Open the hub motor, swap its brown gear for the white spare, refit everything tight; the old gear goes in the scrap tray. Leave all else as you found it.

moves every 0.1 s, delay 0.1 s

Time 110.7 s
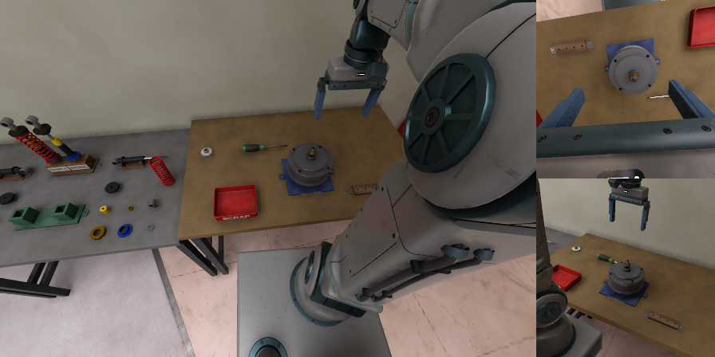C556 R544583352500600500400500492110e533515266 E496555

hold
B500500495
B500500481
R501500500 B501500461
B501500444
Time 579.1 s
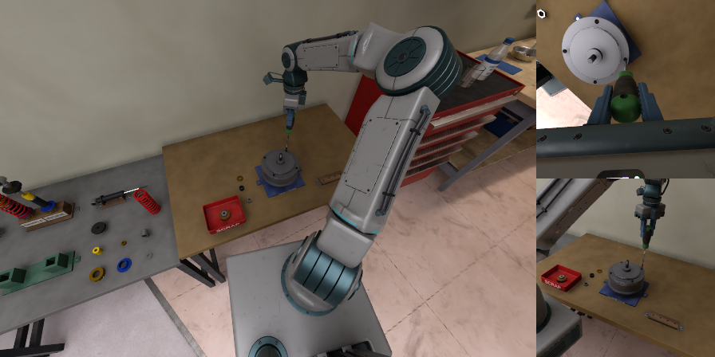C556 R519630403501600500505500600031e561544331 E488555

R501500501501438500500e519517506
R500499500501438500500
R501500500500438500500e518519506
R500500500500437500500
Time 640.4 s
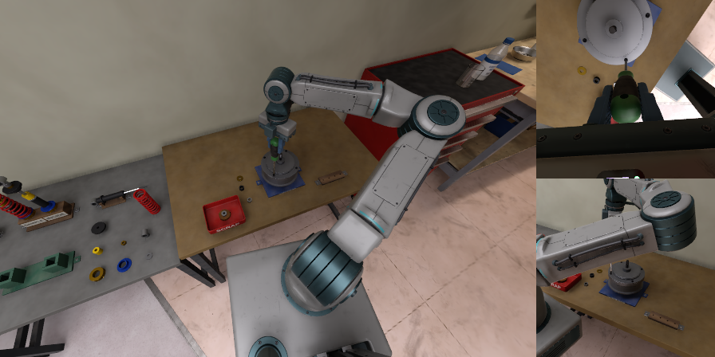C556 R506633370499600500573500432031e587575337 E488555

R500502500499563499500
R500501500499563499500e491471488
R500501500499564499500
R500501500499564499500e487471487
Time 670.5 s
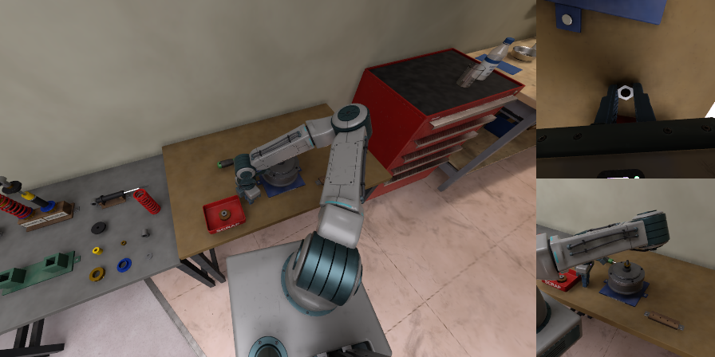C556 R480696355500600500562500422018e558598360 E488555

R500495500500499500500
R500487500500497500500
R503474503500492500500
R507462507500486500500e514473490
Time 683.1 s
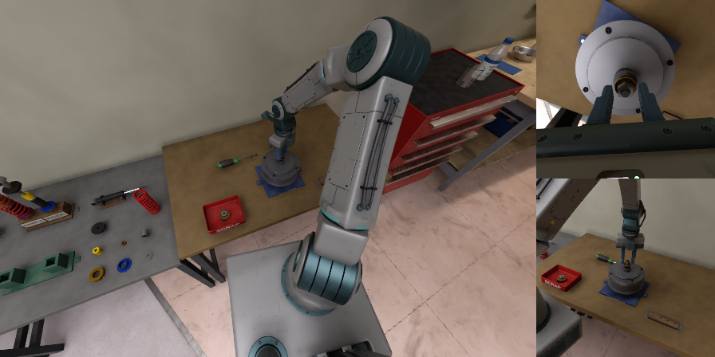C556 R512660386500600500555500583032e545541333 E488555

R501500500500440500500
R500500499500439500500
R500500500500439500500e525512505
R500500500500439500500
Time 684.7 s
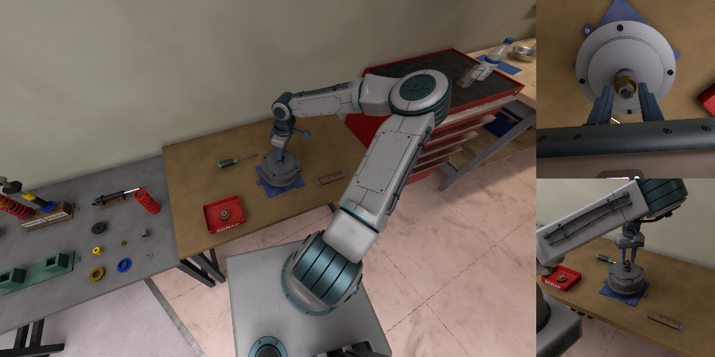C556 R512660387500600500471500404032e577565339 E488555

R500500500501439500500e511519503
R500500500501439501500
R500500499500439501500e510519502
R500500500501439500500
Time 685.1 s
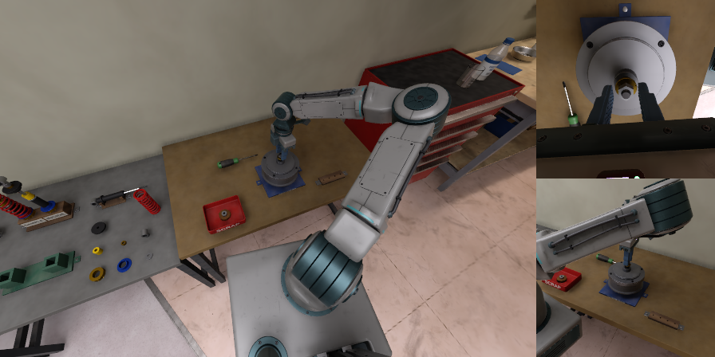C556 R513660387500600500555500416032e581573340 E488555

R499500500501439500500e507517503
R500500500501452500500
R500500500500475500500
hold
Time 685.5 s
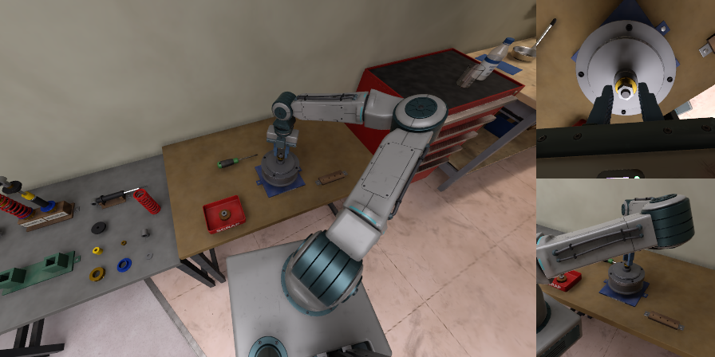C556 R512660387500600500598500482032e584579341 E488555

hold
hold
R500500500500500500468
R500500500
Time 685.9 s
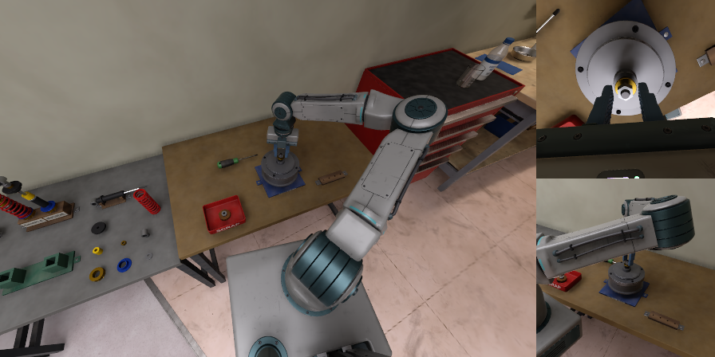C556 R512660387500600500599500488032e584579341 E488555

hold
hold
R501500500500514500500
R501500500500537500500e498493498
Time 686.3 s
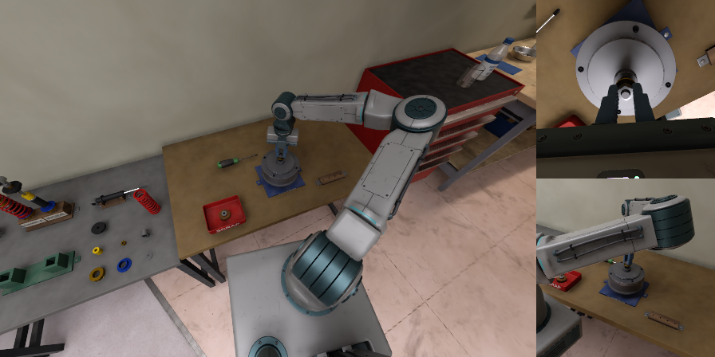C556 R512660387500600500599500488018e584579341 E488555

R500500500500555500500
R500500500499561500500e493485498
R500500500499562500500
R500500500499562500500e490483498
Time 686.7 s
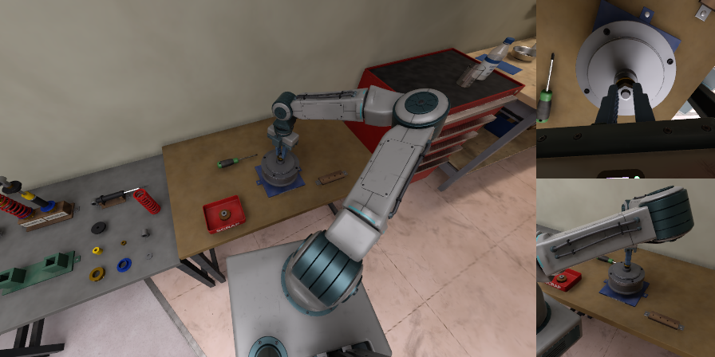C556 R512660387500600500571500429018e582574341 E488555

R500500500499562499500
R500500500499562499500e488483498
R500500500499562499500
R500500500499562500500e486482497
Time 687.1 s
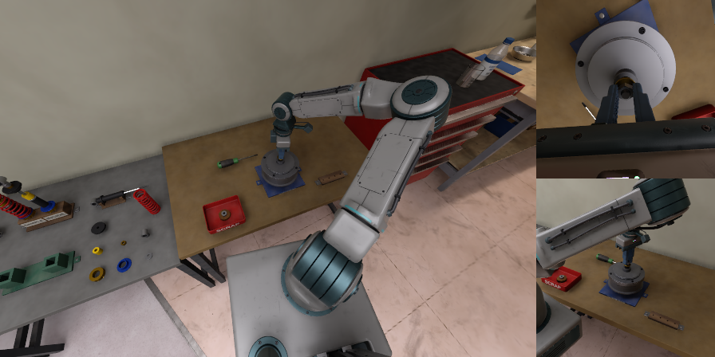C556 R512660387500600500490500400018e578567339 E488555

R500500500499562500500
R500500500499562500500e484482497
R500500500499562500500
R500500501499562500500e482483497
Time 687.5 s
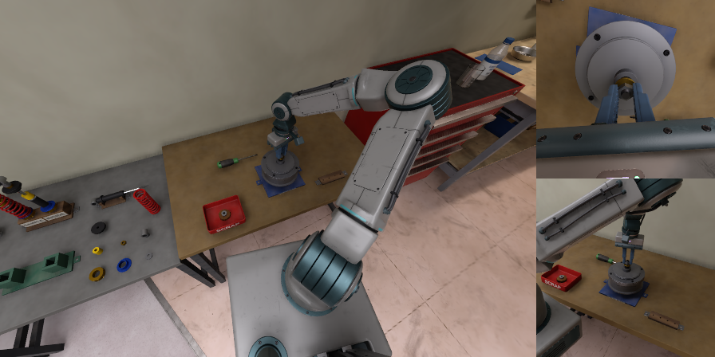C556 R512660387500600501417500445018e571558338 E488555

R500500501499562500500
R500500501499562500500e480484497
R500500501499562500500
R500500500499562500500e479485497
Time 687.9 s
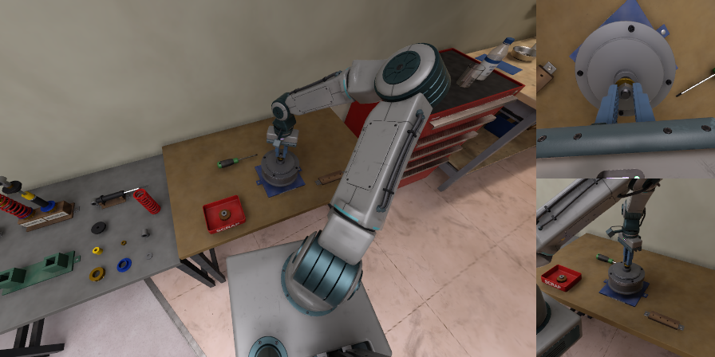C556 R512660387500600500404500530018e563551336 E488555

R500500500499562499500
R500500500499562499500e477487496
R501500500500562499500
R501500500500562499500e478489496
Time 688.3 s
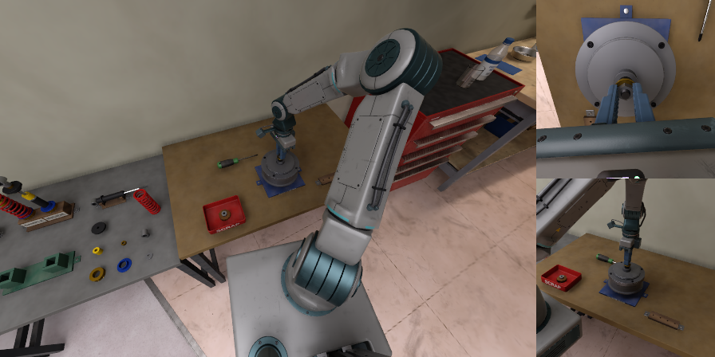C556 R512661386500600500463500593018e554545335 E488555

R501500500499562499500
R501501500499562500500e470489496
R501501500500549499500e468490495
R501500500500525499500
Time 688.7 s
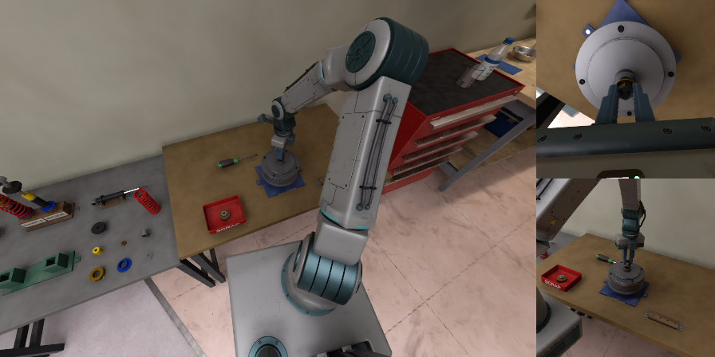C556 R512661387499600500549500587018e543540333 E488555

hold
hold
R501500500500500500514
hold
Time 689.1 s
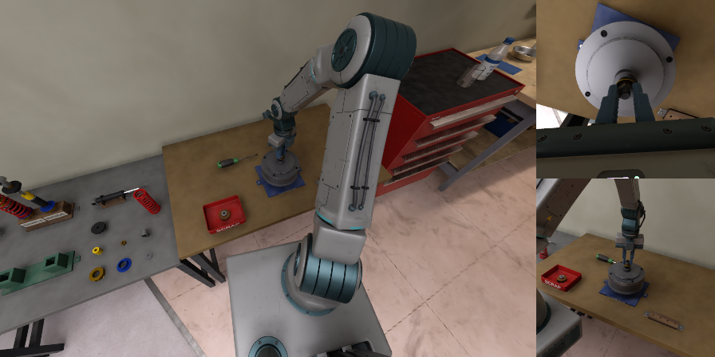C556 R512660387500600500567500574018e539539332 E488555

hold
hold
R499500500500496500500
R499500500500475500500
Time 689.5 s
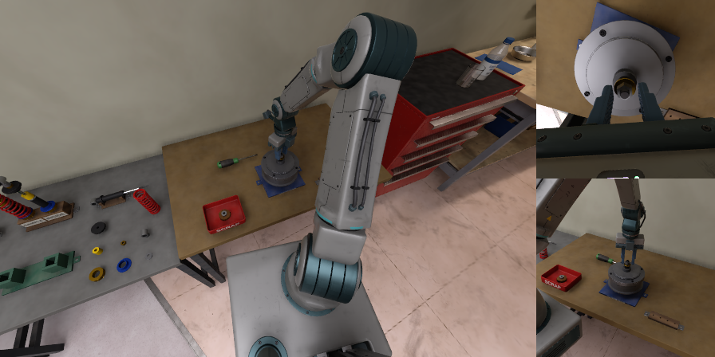C556 R512660387500600500567500574032e539539332 E488555

R500500500500453500500
R500500500500442500500
R500500500500440500500e523508504
R500500500500439500500
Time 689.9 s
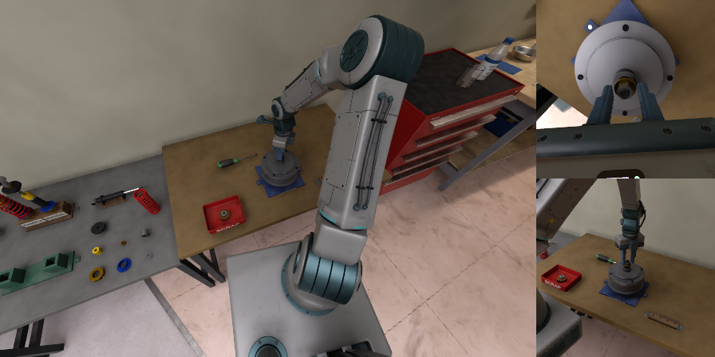C556 R512660387500600500518500598032e544540333 E488555

R500500500500439500500e525511504
R500500500500439501500
R500500500500439501500
R500500500501439501500e523514504
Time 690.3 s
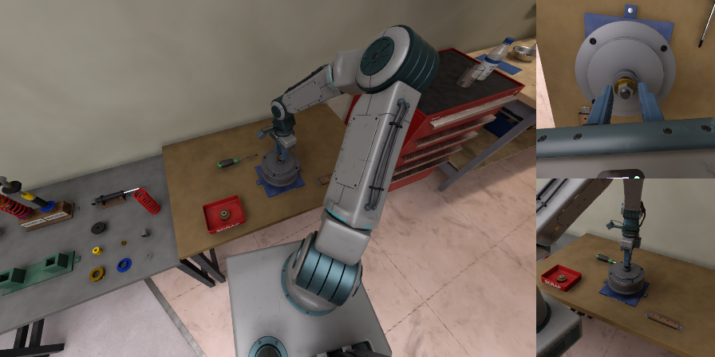C556 R512660387500600500436500577032e554545335 E488555

R500500500501439500500
R500500499500439500500e523517505
R500500500500440500500
R500500500501440500500e522519504
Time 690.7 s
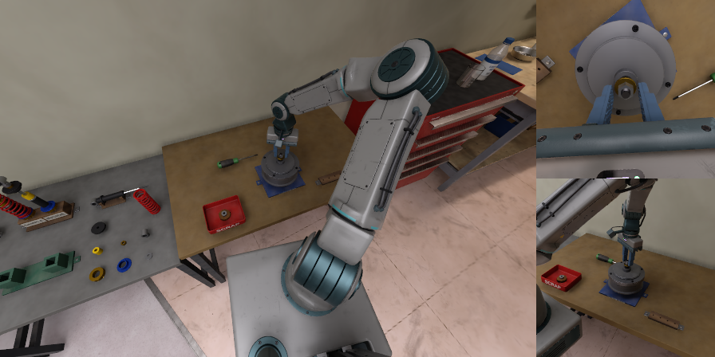C556 R512660387500600500400500501032e563551336 E488555

R500500500501439500500
R500501500500439500500
R500500501500439500500e518520504
R500500500500439501500
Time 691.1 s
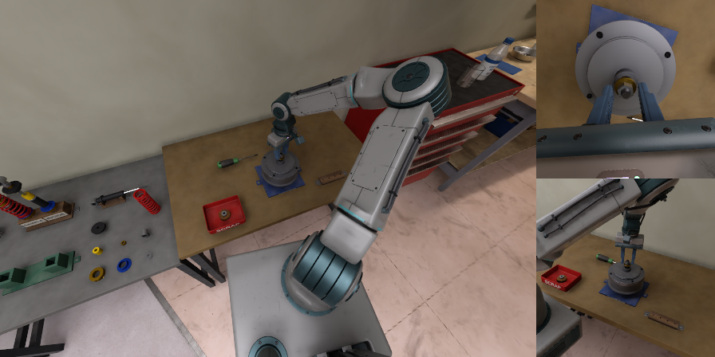C556 R512660387500600500435500424032e571558338 E488555

R501500500500439501500
R500500500501439500500e514519503
R499501500501439500500
R500501500501439500500e512519503
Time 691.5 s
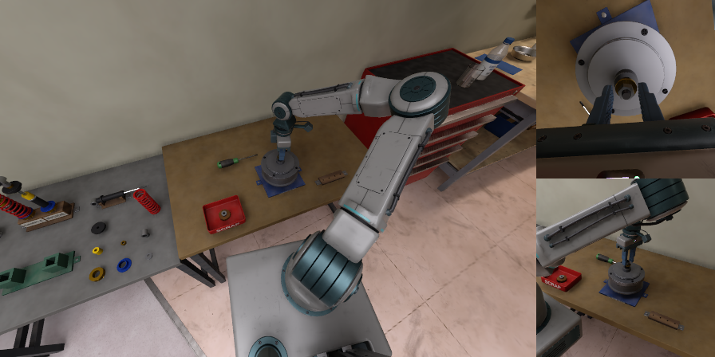C556 R512660387500600500517500401032e577567339 E488555

R501500500501439500500
R500500499500439501500e510518502
R500500500500443501500
R500500500500464500500e506512502
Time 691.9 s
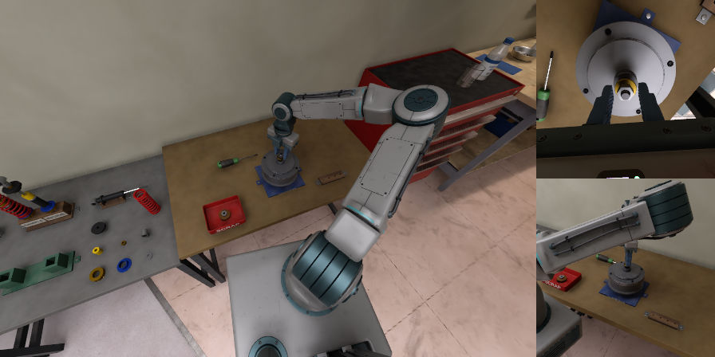C556 R512660387500600500586500449032e582574341 E488555

R500500500501486500500
hold
R500500500500500500500
hold
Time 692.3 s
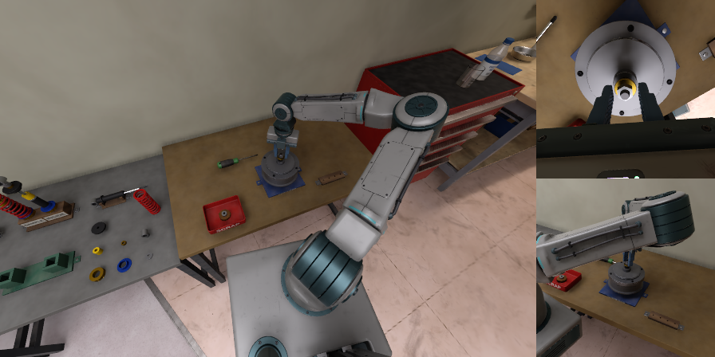C556 R513661387500600500598500480032e584578341 E488555

R500500500500500500468
R500500500
hold
hold
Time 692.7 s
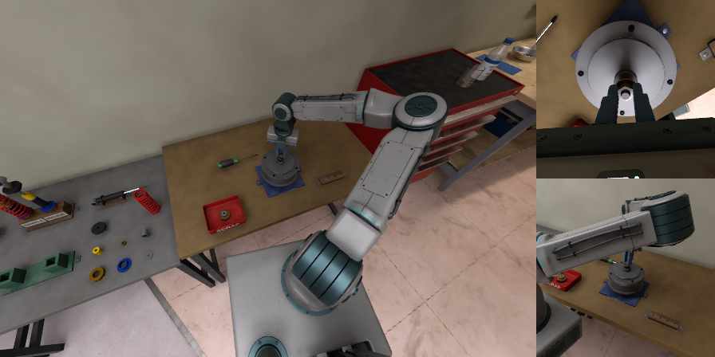C556 R512661387500600500598500480018e584577341 E488555

R501500500500504500500
R500500500500525500500
R500500500499548499500e493486498
R500500500499560499500
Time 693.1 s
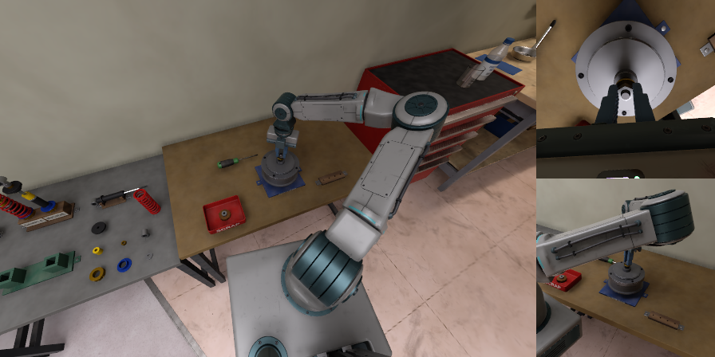C556 R512661387500600500594500467018e583576341 E488555

R500500500499562499500e490482498
R500500500499562499500
R500500500499562500500e488482497
R500500500499562499500
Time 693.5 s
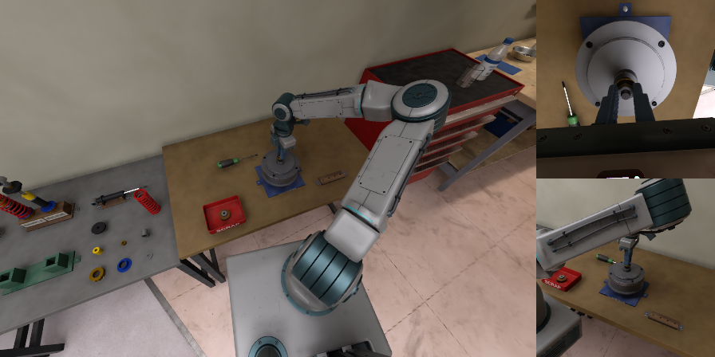C556 R512661387500600500535500406018e579569340 E488555

R500500500499563499500e486482497
R500500500499563500500
R500500500499562500500e484482497
R500500501499562500500
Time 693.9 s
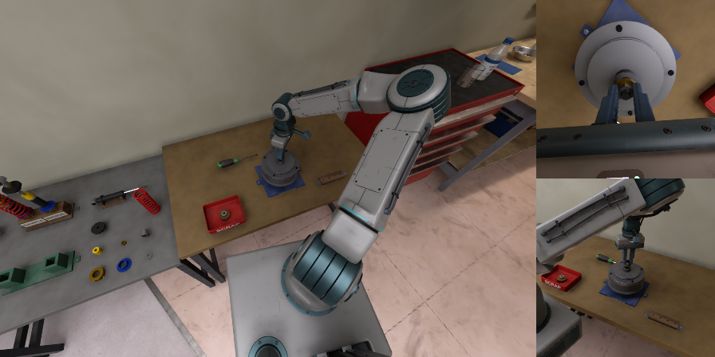C556 R512661387500600500449500414018e573560338 E488555

R500500501499562500500e481482497
R500500501499562500500
R500500501499563500500e480484497
R500500501499563499500
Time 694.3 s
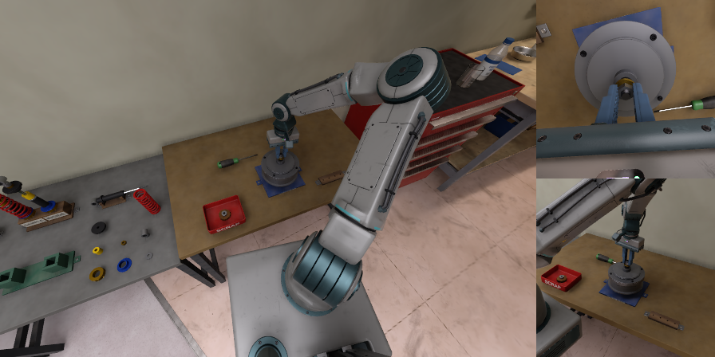C556 R512661387500600500401500485018e565553337 E488555

R500500501499562499500e478485496
R500500501499562499500
R500500501500562500500e478487496
R500500501500562499500
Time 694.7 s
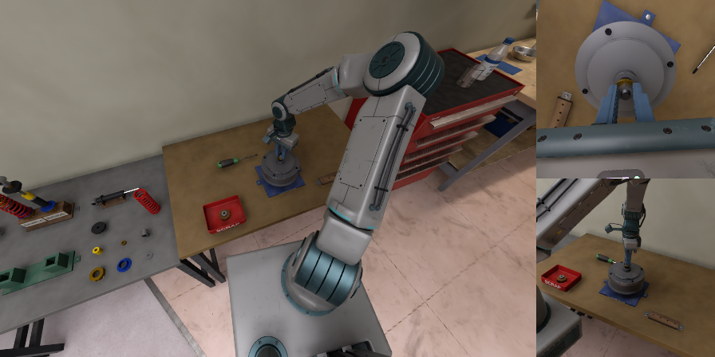C556 R512661387500600500426500567018e555546335 E488555

R500500500500562499500e477489496
R501500500500563499500
R501500500500563500500
R501500500499562500500
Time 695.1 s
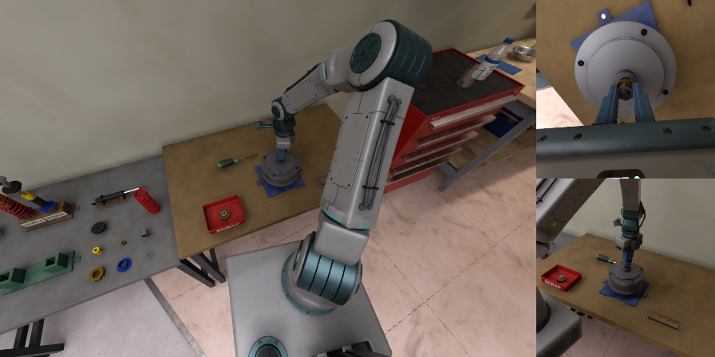C556 R512661386500600500506500600018e546541333 E488555

R501500500499558499500e465490495
R501500500499537499500
R501499500500515499500
hold
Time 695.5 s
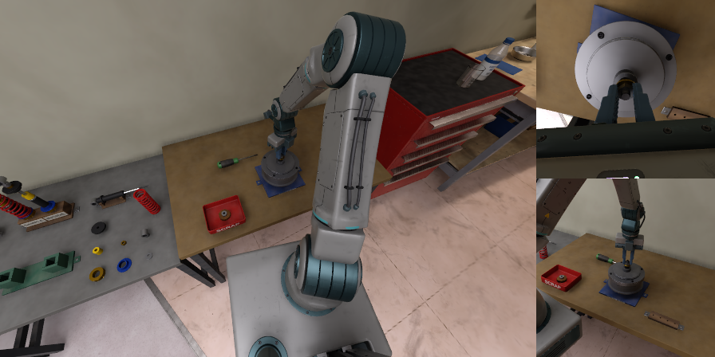C556 R512661387500600500573500568018e535538332 E488555

hold
R501499500500499500514
hold
hold
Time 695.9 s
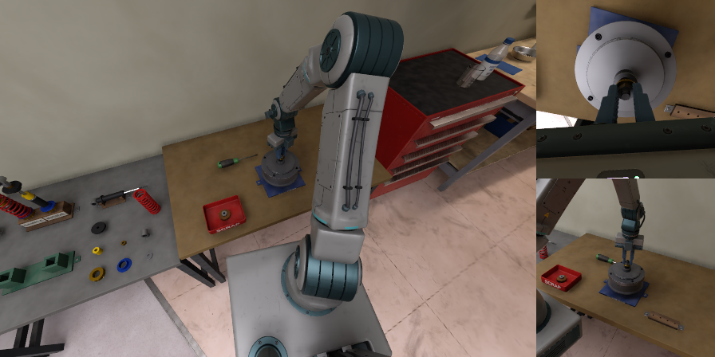C556 R512661386500600500575500566030e534538332 E488555

hold
R499501500500496500500e494499499
R500501500500476500500e496500500
R499500499500454500500
